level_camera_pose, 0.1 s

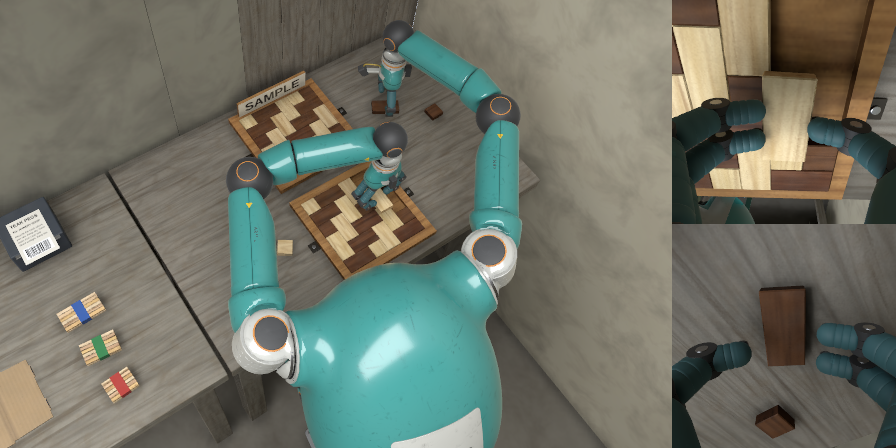R 202 1390 1101, 0 100 0, -6 0 100, 44, tips 0 -31 130, 12 30 131, -12 30 131. L 168 1374 803, -1 100 0, 84 1 54, 28, tips 0 25 130, 12 -20 131, -12 -20 131. Base. Camera 1423, 4 88 47, 100 -5 0
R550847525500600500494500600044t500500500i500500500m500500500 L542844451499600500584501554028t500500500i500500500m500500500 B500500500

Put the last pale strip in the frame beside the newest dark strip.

R550847525500600500494500600045 L549845454500600500583500556014t500495498i500504498m500505498
